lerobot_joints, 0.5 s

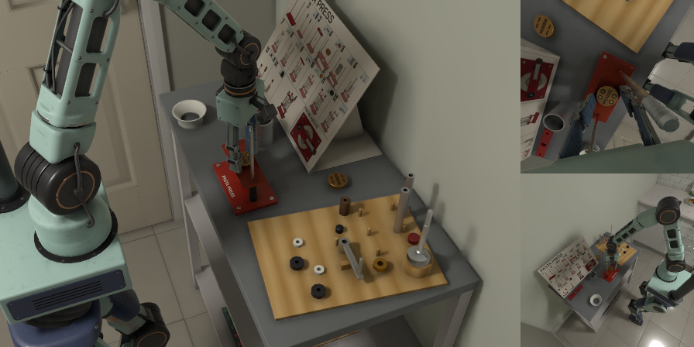R joints -24 21 -3 122 2 37 71, 405 150 98, 1 0 -100, -77 -64 -1, 55. Torso joints 400. Base. Camera 82 -848 1089, 24 66 -71, 94 -35 -1
{"j1.pos": -24.4, "j2.pos": 21.4, "j3.pos": -2.9, "j4.pos": 121.6, "j5.pos": 1.6, "j6.pos": 36.7, "j7.pos": 70.9, "grip.pos": 40, "t1.pos": 399.6, "forward.pos": 0.0, "left.pos": 0.0, "turn_left.pos": 0.0}

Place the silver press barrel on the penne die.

{"j1.pos": -26.7, "j2.pos": 15.4, "j3.pos": -3.2, "j4.pos": 112.4, "j5.pos": 0.8, "j6.pos": 52.1, "j7.pos": 75.2, "grip.pos": 53, "t1.pos": 399.6, "forward.pos": -0.1, "left.pos": 0.0, "turn_left.pos": 0.0}
